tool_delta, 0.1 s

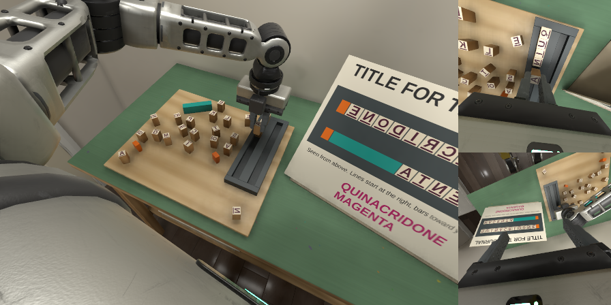R 166 33 250, 0 100 0, -85 0 52, 110. L 76 412 396, 0 100 0, 90 0 -43, 17. Base. Head 32 53. Camera 496, 0 80 60, 100 0 0

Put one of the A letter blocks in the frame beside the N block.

R500500500 L502500513500500500493 E500500
